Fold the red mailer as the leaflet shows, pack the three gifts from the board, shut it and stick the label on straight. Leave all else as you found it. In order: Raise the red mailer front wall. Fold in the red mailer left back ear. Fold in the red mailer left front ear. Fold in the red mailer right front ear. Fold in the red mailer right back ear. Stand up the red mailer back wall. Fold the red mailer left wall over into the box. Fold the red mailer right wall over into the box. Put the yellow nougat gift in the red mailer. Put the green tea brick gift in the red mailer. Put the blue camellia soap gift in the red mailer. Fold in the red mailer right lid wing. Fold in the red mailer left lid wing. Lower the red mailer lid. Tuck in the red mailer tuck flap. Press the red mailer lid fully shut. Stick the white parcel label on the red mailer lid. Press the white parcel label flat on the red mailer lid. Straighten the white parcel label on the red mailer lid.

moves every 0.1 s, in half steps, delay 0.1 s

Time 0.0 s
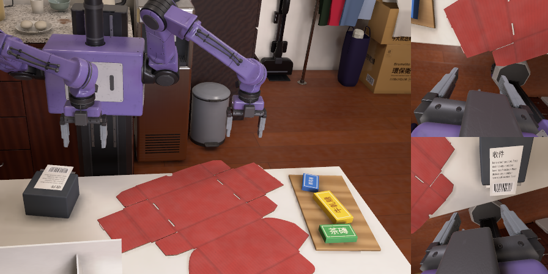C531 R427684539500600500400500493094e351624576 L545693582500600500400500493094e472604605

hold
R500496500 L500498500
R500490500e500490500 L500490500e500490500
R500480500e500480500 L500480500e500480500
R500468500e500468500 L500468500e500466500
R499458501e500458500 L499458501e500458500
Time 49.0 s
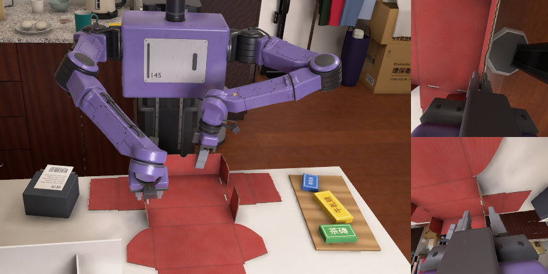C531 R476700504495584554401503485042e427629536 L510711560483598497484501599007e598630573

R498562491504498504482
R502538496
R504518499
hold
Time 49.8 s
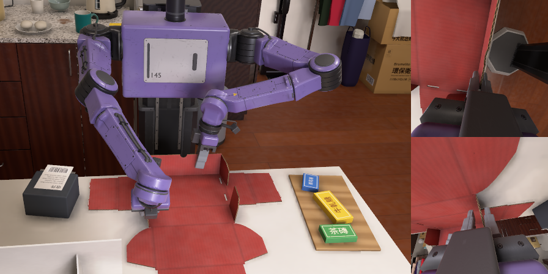C531 R476711503491582557401500484024e437639537 L510711560483598497484501599007e598630573

hold
hold
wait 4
R499494501483500496500e451466488 L499500499
R498488504468500494500 L500500494
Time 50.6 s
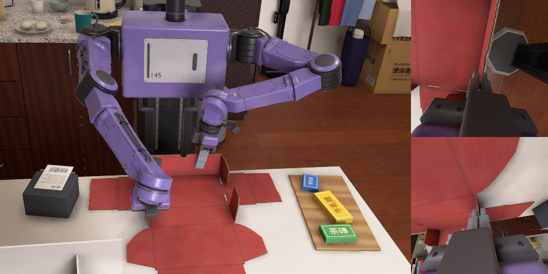C531 R476711503490582557401499484007e437639537 L510711560483598497484501599007e598630573

R498484504455500493500 L500500489
R500482503454498491500e412428502 L502500485
R502484496454498491500e429444506 L504500478
R503486492454498491500e436452510 L505500473
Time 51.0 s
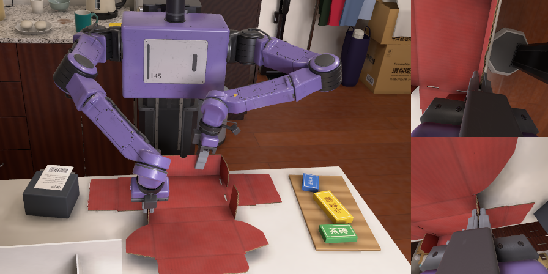C531 R476709503493593537401499485007e422627536 L510711559482598497485500599007e598630573

R503488489454498491500 L506502468
R503490486454498491500 L504502463
R504490483454500491500 L506502459
R504494483455500493500e468470513 L506502456
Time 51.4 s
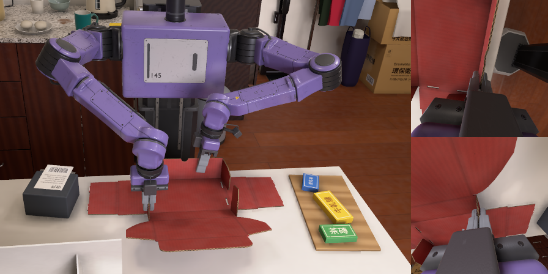C531 R476707501498600509401499484007e413618538 L511711554482598498485499599007e598630573

R505496482454500494500 L507502455
R504498483454498494500 L506502456
R502500485454498494500 L505502458
R502504487455498493500e491480508 L506502459
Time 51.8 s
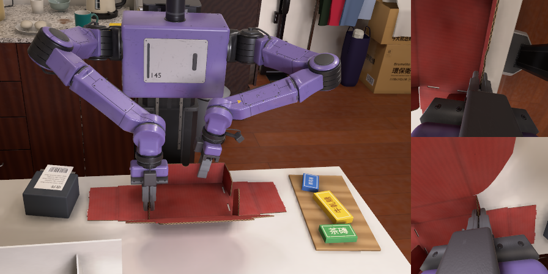C531 R477705498502598480401499485007e408612540 L512711547482598498485499599007e597630572

R502508490455498493500e494488505 L504502463
R500510494455498493500e496500501 L504502466
R499514499454498494500e500510497 L503502470
R498518504456498494500e502522493 L501502475
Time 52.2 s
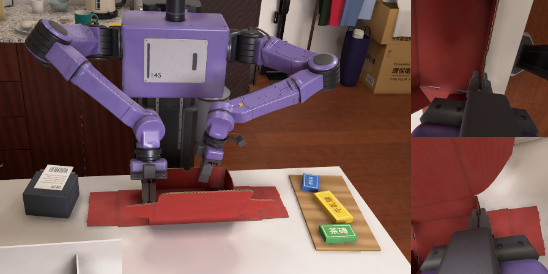C531 R477705496507588453401500485007e407609542 L513711541482598498485499599007e596630571

R498522507456498494500e503534489 L501502480
R500524511458498495500e508546485
R498526513458498495500
R498528513459498494500
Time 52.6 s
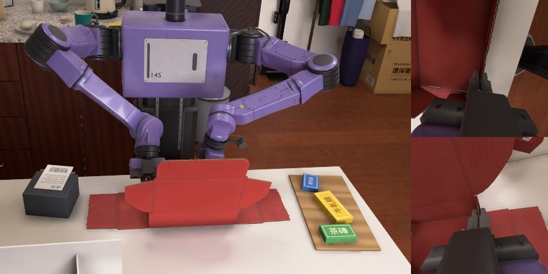C531 R476705498511570430401500485007e406613540 L513711539482598498485499599007e596630571

R500526508472498496500
R500524503
hold
hold
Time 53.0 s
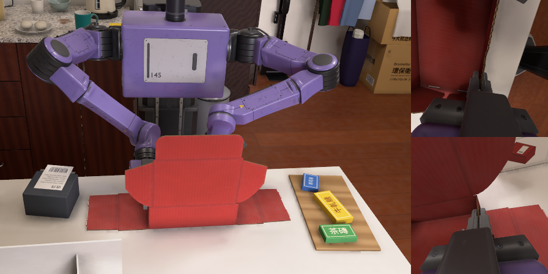C531 R476707500514554417401501484007e407621538 L513711538483598497485500599007e596630571

R499518493
hold
hold
L500502494500500500517
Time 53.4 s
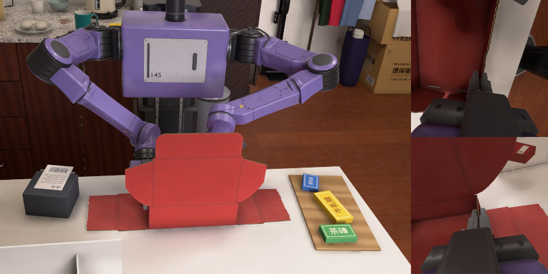C531 R476707500514554417401501484007e408621538 L513711538483598497484500599007e596630571

hold
hold
hold
L501494499
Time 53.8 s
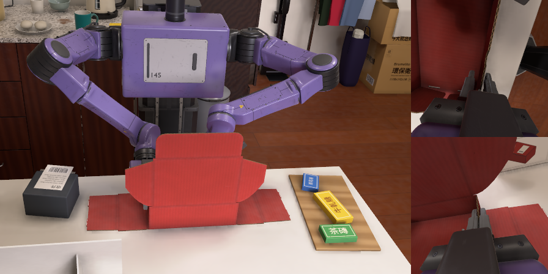C531 R476707500514554417401501484007e408621538 L513711538483598497484500599024e596630571

L507458499e511480512
L517418498503498500500e523464525
L533400500506490503500e536458543
L547414500510480507500e545470554
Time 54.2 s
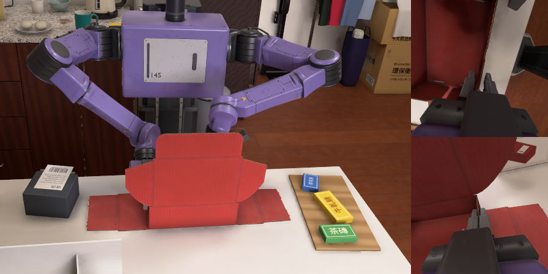C531 R476707500514554417401501484007e408621538 L515702538483598497484500599024e597627572

L555446501514472512500
L558476498519466515500
L560494497521462516500
L558500495521462516500
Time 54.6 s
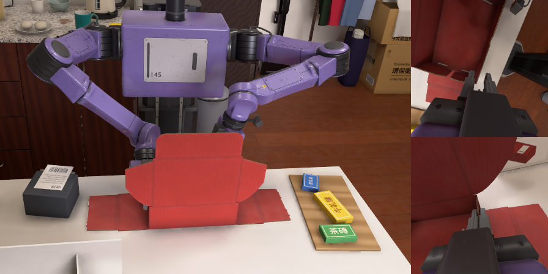C531 R476707500514554417401501484007e408621538 L524693539475597501467490594024e605623582

L558500495519462515500
L557502497519462515500
L558502498519462515500
L558502495518462516500
